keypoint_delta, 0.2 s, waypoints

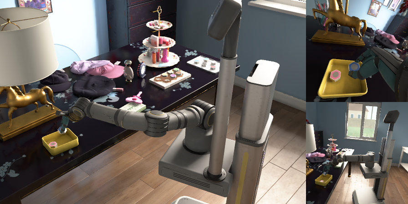R -401 903 1276, -46 88 -10, -22 0 98, 16, tips 12 18 104, 13 58 105, 5 37 53. Base. Camera 988, 0 52 86, 100 0 0

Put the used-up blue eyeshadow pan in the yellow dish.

R494513494497500513503500484t501514497i502486496m500500500
